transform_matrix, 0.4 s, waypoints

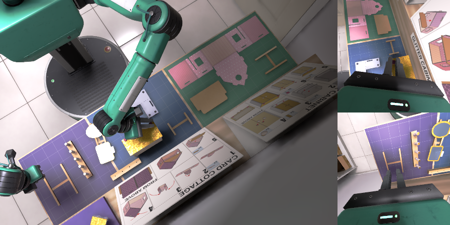R 584 -293 196, -1 0 -100, 0 100 0, 15. L 627 168 192, 23 60 -77, 93 -36 0, 10. Base. Camera 821 137 1288, -17 10 -98, 53 85 0
right matrix: -1.000 -0.005 -0.007 0.584 -0.005 1.000 0.003 -0.293 0.007 0.003 -1.000 0.196; gripper: 0.015
left matrix: 0.278 0.932 0.234 0.627 0.714 -0.363 0.599 0.168 0.643 0.000 -0.766 0.192; gripper: 0.010
base: 0.000 0.000 0.000

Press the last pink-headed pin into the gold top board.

right matrix: -1.000 -0.004 -0.002 0.584 -0.004 1.000 0.008 -0.293 0.002 0.008 -1.000 0.196
left matrix: 0.279 0.930 0.237 0.627 0.719 -0.366 0.590 0.168 0.636 0.006 -0.772 0.188; gripper: 0.000
